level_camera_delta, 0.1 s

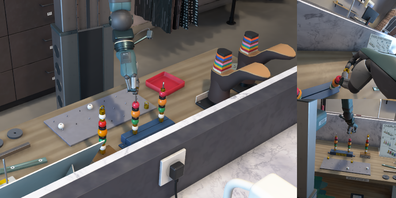R -6 851 1368, 25 97 -2, -7 0 -100, 4, tips 18 33 106, 18 59 108, 7 44 66. Base. Camera 1048, 2 54 84, 100 -4 0

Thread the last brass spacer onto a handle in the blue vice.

R500509502500500500498t500501499i500498499m500500500 B500500500
